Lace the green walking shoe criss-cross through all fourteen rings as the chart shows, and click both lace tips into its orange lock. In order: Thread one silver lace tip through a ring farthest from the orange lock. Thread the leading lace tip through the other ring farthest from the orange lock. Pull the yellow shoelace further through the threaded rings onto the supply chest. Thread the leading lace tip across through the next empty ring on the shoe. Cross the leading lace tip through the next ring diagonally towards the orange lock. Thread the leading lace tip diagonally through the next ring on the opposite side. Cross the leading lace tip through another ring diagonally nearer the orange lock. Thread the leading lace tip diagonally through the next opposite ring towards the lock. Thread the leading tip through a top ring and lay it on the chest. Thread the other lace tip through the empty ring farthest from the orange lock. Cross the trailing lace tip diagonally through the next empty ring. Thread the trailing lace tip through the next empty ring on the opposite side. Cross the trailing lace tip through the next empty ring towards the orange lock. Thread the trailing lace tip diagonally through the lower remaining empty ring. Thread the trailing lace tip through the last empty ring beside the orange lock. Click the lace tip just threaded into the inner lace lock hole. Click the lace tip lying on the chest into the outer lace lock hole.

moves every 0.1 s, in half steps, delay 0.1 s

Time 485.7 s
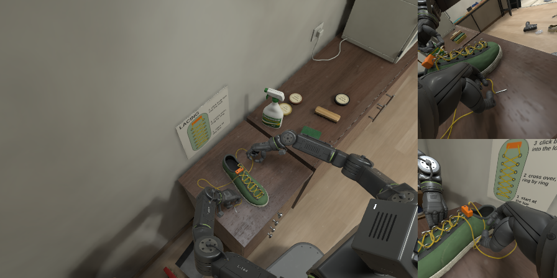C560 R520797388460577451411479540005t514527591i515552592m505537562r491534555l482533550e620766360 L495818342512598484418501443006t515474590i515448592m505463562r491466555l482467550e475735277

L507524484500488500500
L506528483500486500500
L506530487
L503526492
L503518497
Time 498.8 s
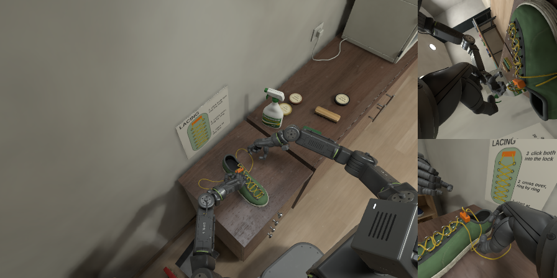C560 R525786390459578452412479542023t513515592i513564592m505537562r491534555l482533550e629761363 L498776362514531594401511512023t513485591i513435591m505464562r491466555l482467550e470747251

R616418500502524495500t500499499 L466480451482474466500
R617424497502526495500 L465484456482472464500
R599438496502522495500 L464486456482472464500
R576452496501516497500 L463488454482472464500
R545472495501508497500 L461486455482472464500
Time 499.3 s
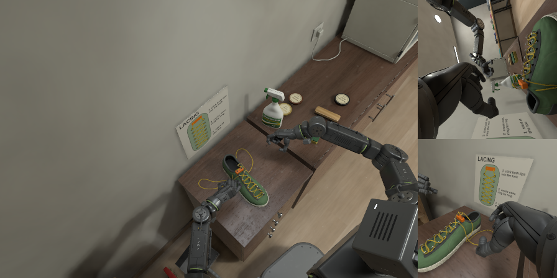C560 R546771391454580462419481556025t513513591i513565592m505537562r491534555l482533550e652753363 L491772352506541591406534490025t513487591i513434591m505464562r491466555l482467550e468744238

R523486498 L461488455481472462500
L461486455481472462500
R504498499 L464488456482472464500
L464486456482472464500
L466486457482474466500
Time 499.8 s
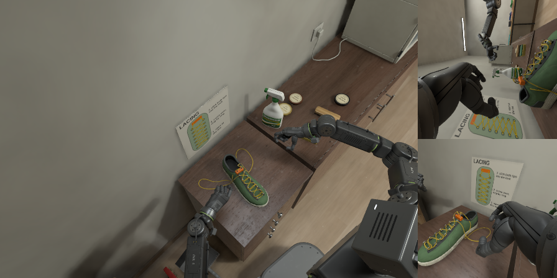C560 R550768391454581463420482558025t513513591i513565592m505537562r491534555l482533550e655751362 L482770344500553585422553467025t513487591i513434591m505464562r491466555l482467550e468740227

L470488462485478472500
L476490473489482478500
L485494482
L494496491497494493500
hold
